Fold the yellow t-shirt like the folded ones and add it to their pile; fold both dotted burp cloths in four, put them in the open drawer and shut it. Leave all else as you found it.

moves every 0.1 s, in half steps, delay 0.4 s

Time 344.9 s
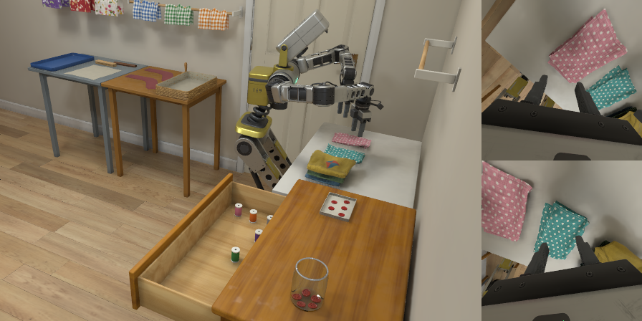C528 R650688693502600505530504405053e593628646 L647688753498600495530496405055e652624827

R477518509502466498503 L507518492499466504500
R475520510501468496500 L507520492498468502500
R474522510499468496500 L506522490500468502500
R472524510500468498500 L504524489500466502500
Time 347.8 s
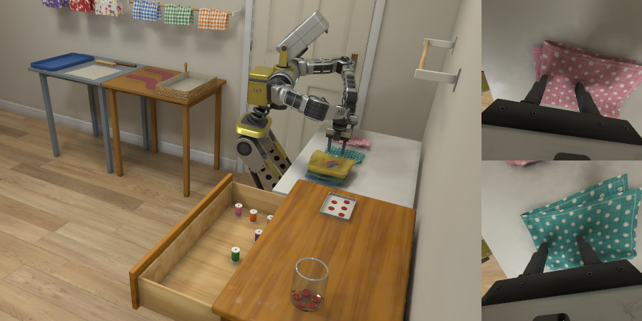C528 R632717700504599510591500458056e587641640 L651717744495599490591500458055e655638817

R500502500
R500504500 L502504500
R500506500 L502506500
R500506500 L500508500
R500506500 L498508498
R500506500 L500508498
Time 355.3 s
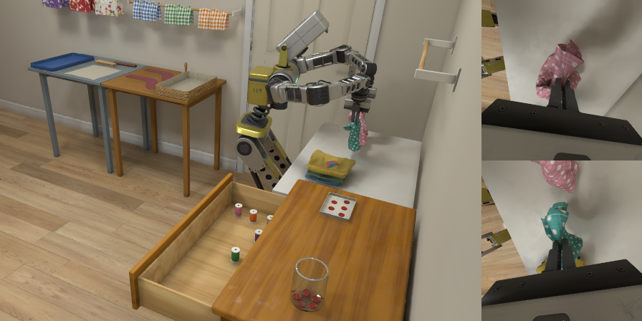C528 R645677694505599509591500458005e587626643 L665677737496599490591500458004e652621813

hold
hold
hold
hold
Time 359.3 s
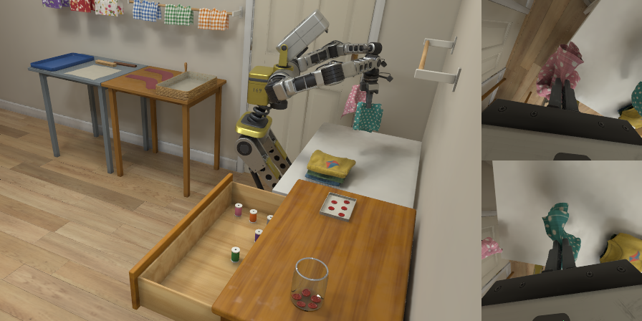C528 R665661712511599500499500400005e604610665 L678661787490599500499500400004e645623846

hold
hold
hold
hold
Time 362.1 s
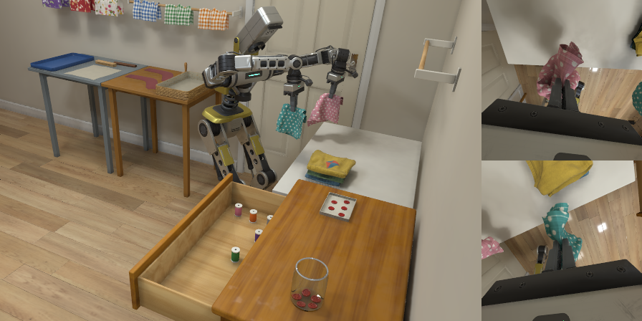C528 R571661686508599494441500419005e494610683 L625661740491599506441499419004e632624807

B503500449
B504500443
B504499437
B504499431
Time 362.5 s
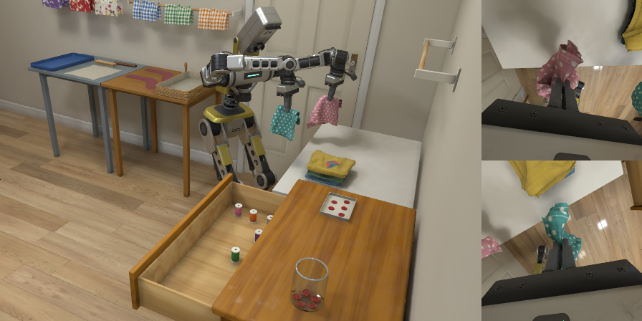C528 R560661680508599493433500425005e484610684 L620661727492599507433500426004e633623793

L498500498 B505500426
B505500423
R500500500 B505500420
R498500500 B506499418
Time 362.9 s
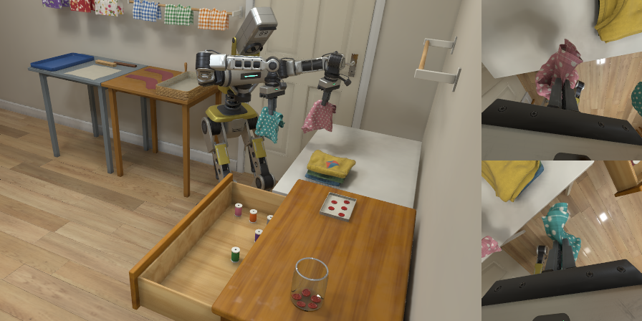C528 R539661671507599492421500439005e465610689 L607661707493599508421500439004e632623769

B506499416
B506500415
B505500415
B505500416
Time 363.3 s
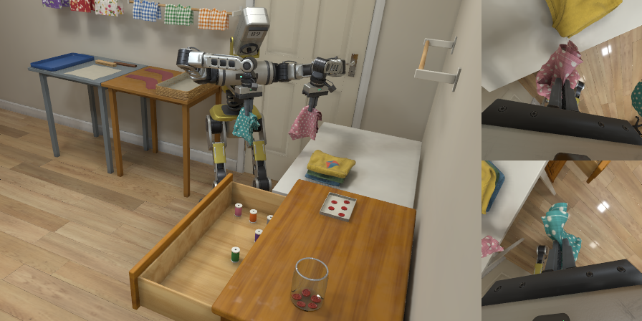C528 R512661665505599490409500459005e444610701 L586661685496599510409500460004e625624739

B506499417
B506499420
B505500423
B504500427
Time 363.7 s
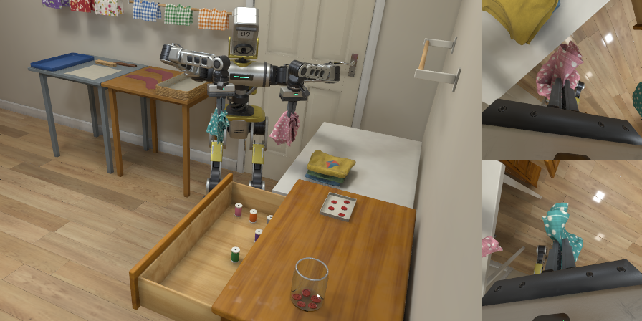C528 R482661667502599490401500483005e424610718 L558661667498599510401500484004e610624710

B504500432
B504500438
B504500444
R502500500 B504500450
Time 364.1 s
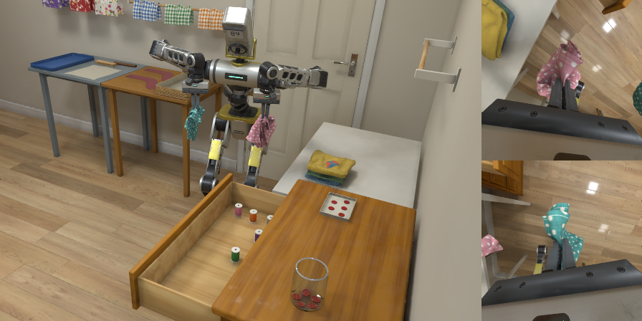C528 R455661675500599489400500506005e411610738 L530661657501599511400500507004e590623687

B503500457
L502500500 B502500465
B502500473
R502498500 B502500481
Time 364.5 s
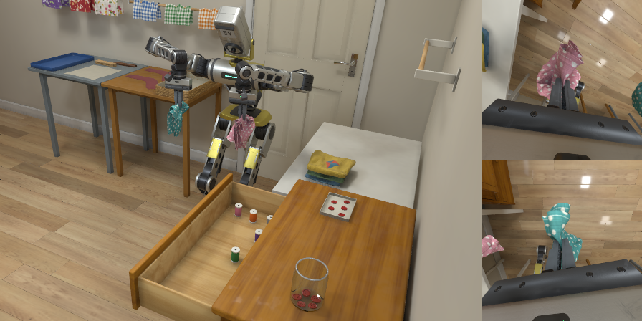C528 R437661684498599490403500523005e404610754 L507661655502599510403500523004e572623674

L502500500 B501500489
R502500498
B504500500
B509500500
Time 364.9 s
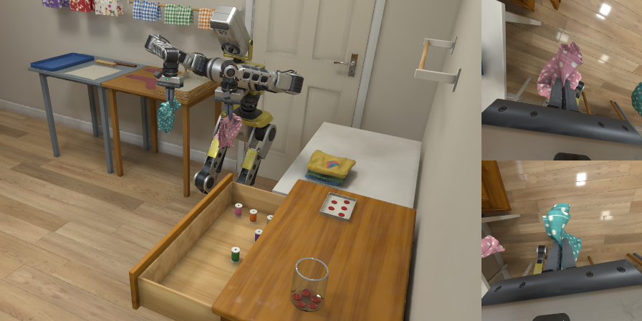C528 R428661690497599490405500532005e402610762 L496661654503599510405500532004e562624668

B515500500
B520500500
B526500500
B531500500
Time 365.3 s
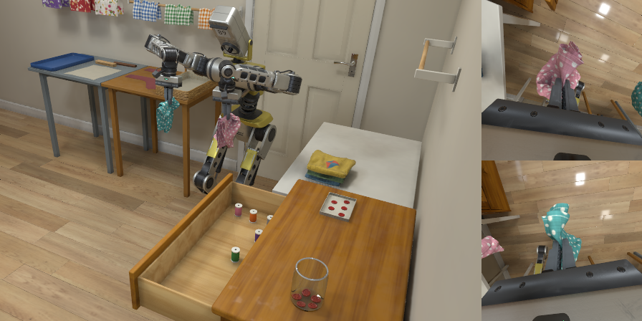C528 R427661689497599490405500532005e401610761 L495661653503599510405500532004e561624666

B536500500
R500500500 L500500500 B540500500
B545500500
B549500500
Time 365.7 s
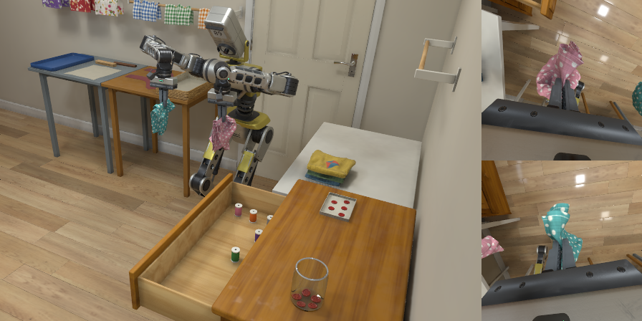C528 R421661679497599490405500532005e396610752 L488661643503599510405500532004e555624658

B553500500
B557500501
B561500501
B564500500
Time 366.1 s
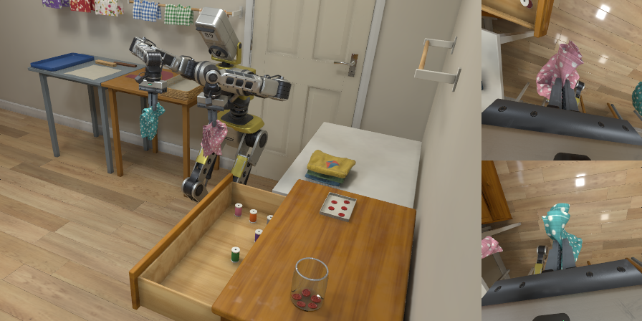C528 R411661665497599490405500532005e385610737 L479661629503599510405500532004e545624642

B567500500
B569500500
B571500501
B573500501
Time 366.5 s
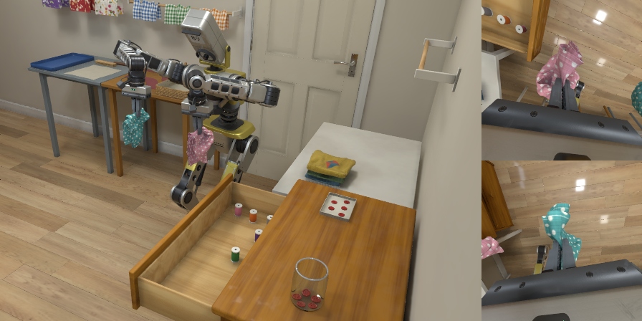C528 R398661643497599490405500532005e371610715 L465661608503599510405500532004e531624621

B575500500
B576500500
B576500500
B576500501
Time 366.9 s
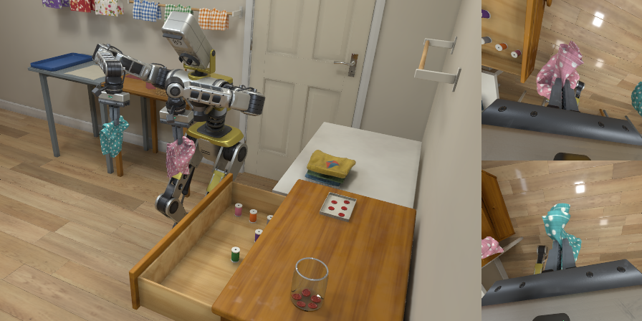C528 R381661618497599490405500532005e355610690 L449661582503599510405500532004e515624596

B576500501
B576500500
B575500500
B573500500
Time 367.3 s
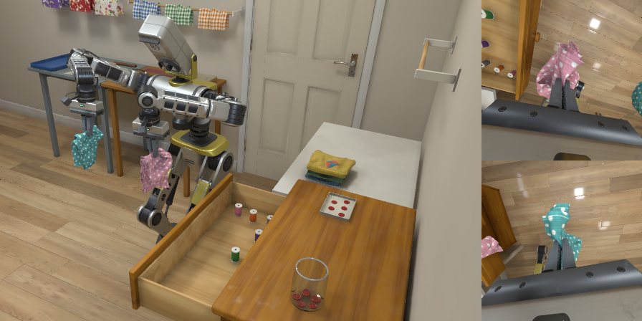C528 R363661591497599490405500532005e337610663 L431661555503599510405500532004e497624569

B571500501
B569500500
B567500500
B564500500
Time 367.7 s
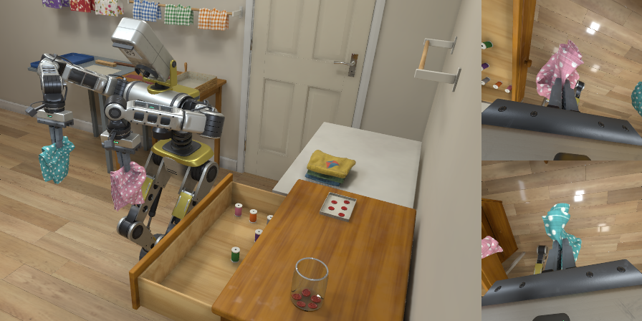C528 R346661564497599490405500532005e320610636 L414661528503599510405500532004e480624542

B561500501
B557500501
B554500500
B550500500
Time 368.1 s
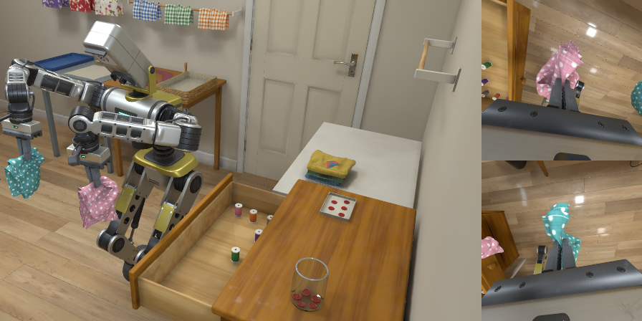C528 R330661540497599490405500531005e304610612 L398661504503599510405500532004e464624518

B545500500
B540500500
B535500500
B531500500
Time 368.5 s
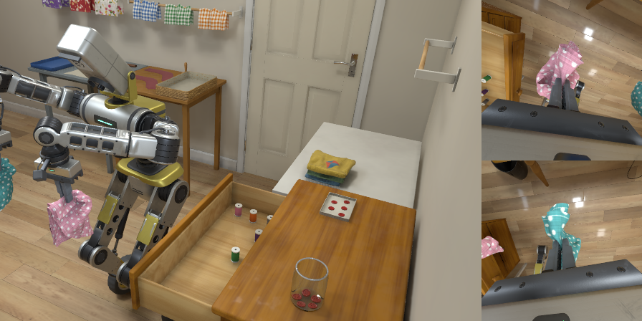C528 R318661520497599490405500531005e291610592 L386661485503599510405500532004e451624499

B526500500
B520500500
B515500500
B510500500
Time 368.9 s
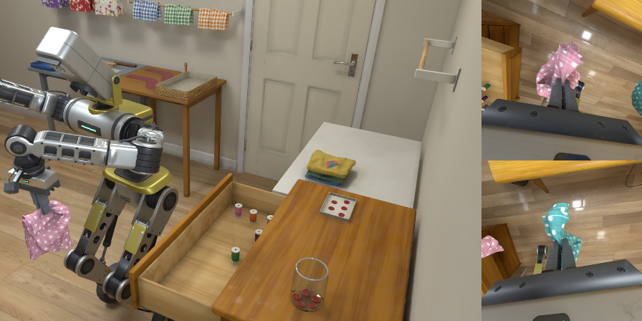C528 R309661507497599490405500531005e283610579 L377661472503599510405500532004e443624486

hold
hold
hold
hold
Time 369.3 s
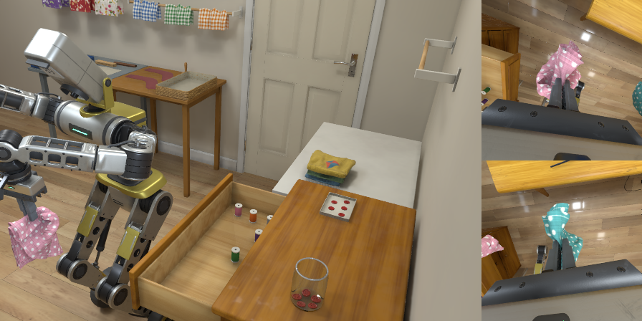C528 R306661501497599490405500531005e279610573 L373661466503599510405500532004e439624480

hold
hold
hold
hold
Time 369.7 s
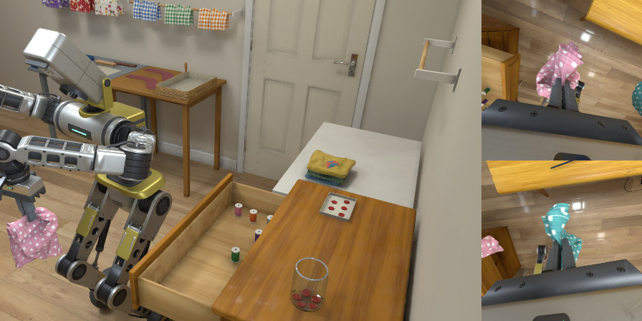C528 R306661501497599490405500531005e279610573 L373661466503599510405500532004e439624480

hold
hold
hold
hold
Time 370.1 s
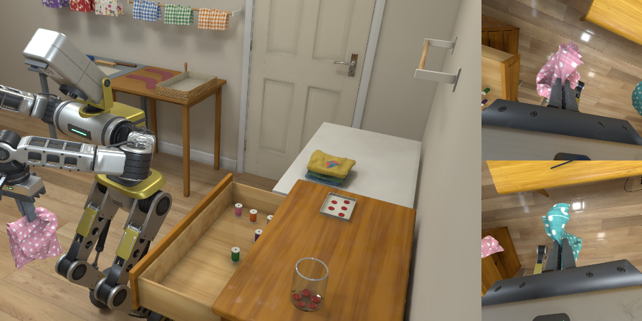C528 R306661501497599490405500531005e279610573 L373661466503599510405500532004e439624480

hold
hold
hold
B501500503
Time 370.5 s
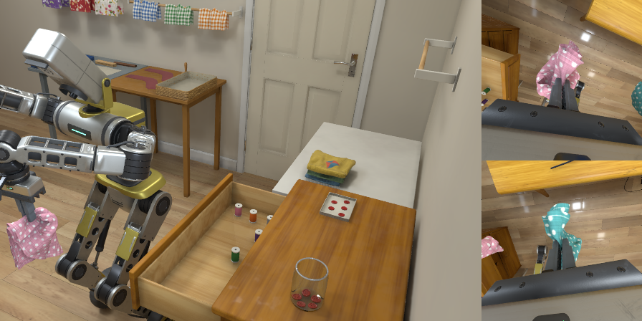C528 R306661501497599490405500531005e279610573 L373661466503599510405500532004e439624480

B502500509
B503500517
B504500525
R502500500 L502500500 B505500532
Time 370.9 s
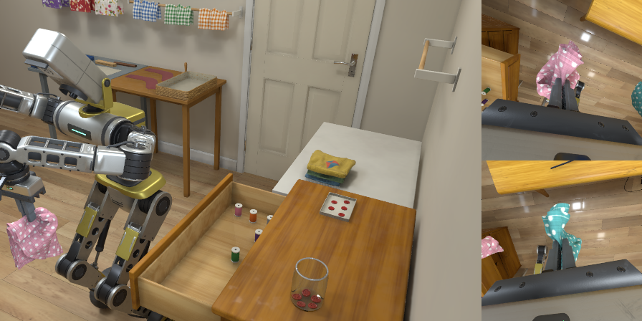C528 R306661501497599490405500531005e279610573 L374661466503599510405500531004e439624480

B506500539
B506500545
B507501551
B508501557
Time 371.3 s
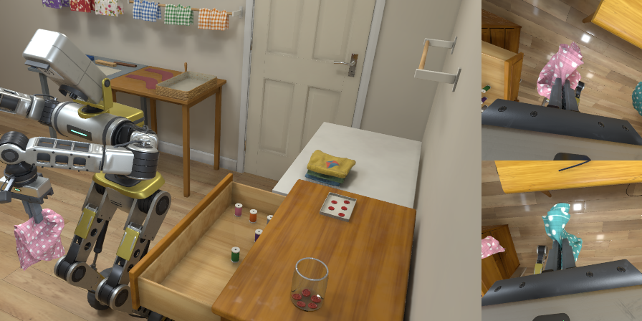C528 R311661494498599490403500525005e280610564 L381661464502599510403500525004e446624482

R502500498 L502500500 B510501563
B510500568
B511500572
B511501576
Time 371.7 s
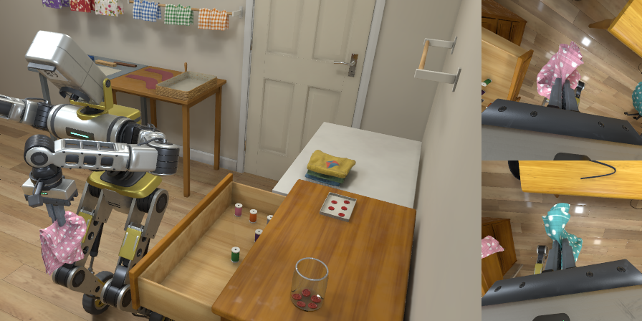C528 R325661482499599490401500510005e284610546 L399661462501599510401500510004e460624489

L500500500500498500500 B512501579
R502500500500498500500 B512501582
L500500502 B512501584
B513501585
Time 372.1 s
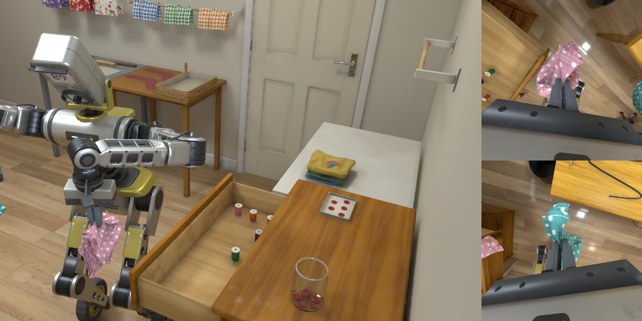C528 R347661467501599490401500489005e293610521 L424661463499599510401500490004e478624503

B513501586
B513501586
B512501585
B512501584
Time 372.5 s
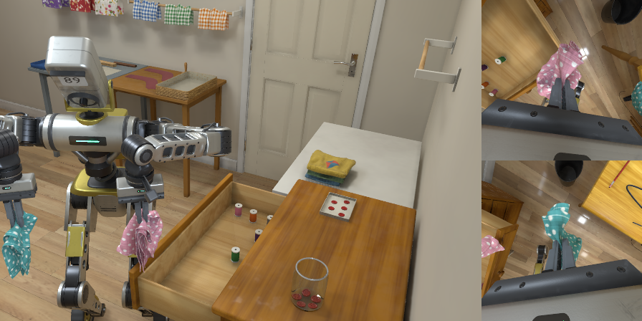C528 R381661455504599491408500462005e311610495 L455661473496599509408499462004e495624523

B512501582
B512501579
B511501576
B511501572
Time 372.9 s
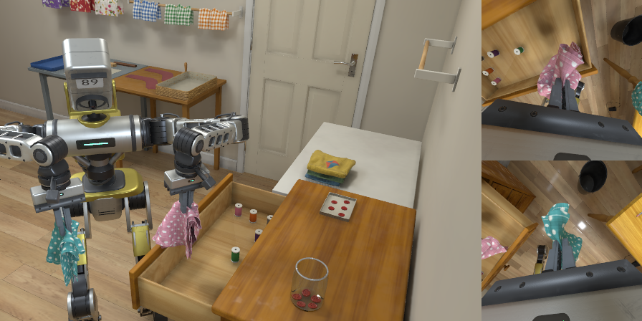C528 R413661453506599492420500440005e335610474 L480661489493599508420499440004e506624548

B510500568
B509500563
B508500558
R498498500 B508501552
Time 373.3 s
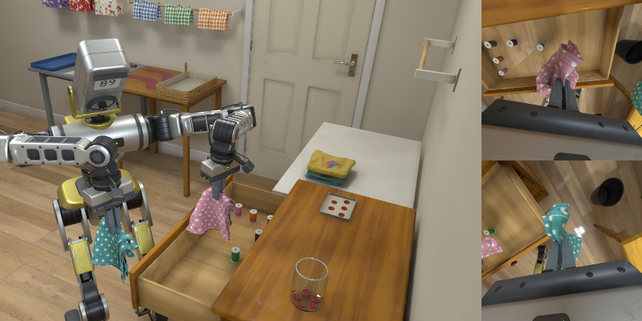C528 R437661457508599493434500425005e361610462 L497661506492599506433499425004e510624571

L500500498 B507500545
B506500539
B505500532
B504500525
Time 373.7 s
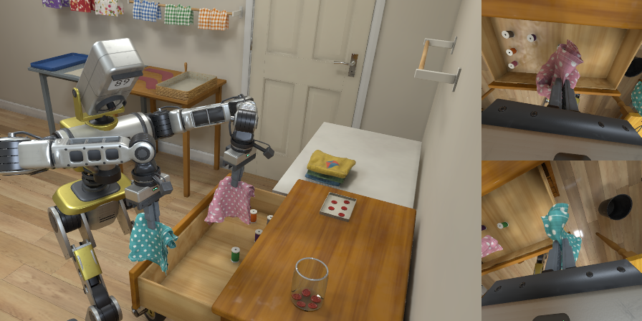C528 R458661465509599495448500415005e382610456 L508661523491599505447499415004e510624590

R500500498 B503500517
L500498498 B501500510
R498500498
hold
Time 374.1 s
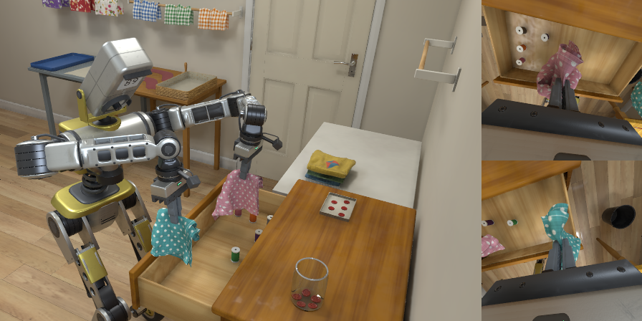C528 R470661471509599496457500410005e394610454 L513661533490599504457500410004e508624600

hold
hold
hold
hold
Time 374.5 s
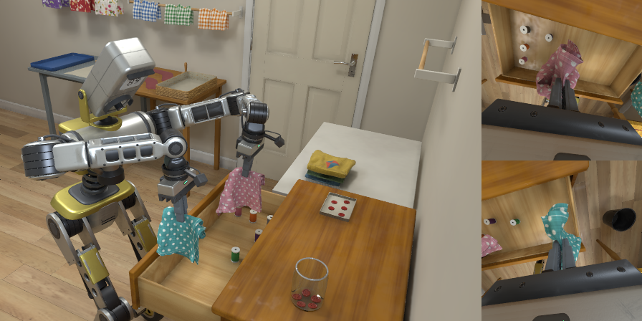C528 R471661471510599496458500409005e396610454 L514661535490599504458500409004e508624601

hold
hold
hold
hold
